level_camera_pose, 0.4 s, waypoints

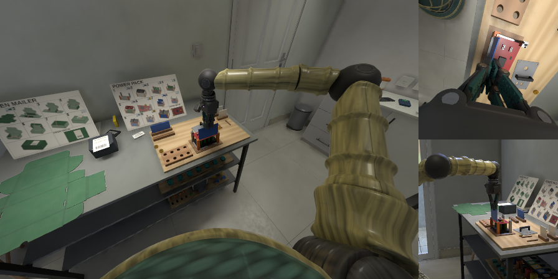R -4 440 599, 0 100 0, -48 0 88, 2. Camera 618, 0 67 74, 100 0 0
R499610400500600500452500588002

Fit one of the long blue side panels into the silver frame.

R499618400500600500451500587000
